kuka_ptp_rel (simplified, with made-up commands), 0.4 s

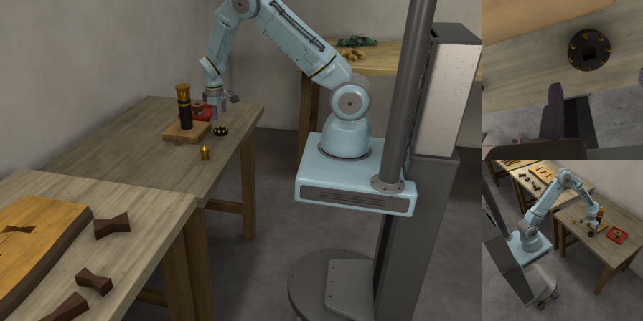R joints -1 44 -24 106 18 43 -48, 541 -141 868, -1 1 -100, -8 -100 -1, 71. Torso joints 521. Base. Camera 68 1087 1419, 26 -83 -49, -96 -28 -3

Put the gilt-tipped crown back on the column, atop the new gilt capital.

PTP_REL {A1 1.94, A2 3.39, A3 2.76, A4 0.15, A5 2.69, A6 -4.58, A7 -1.36}
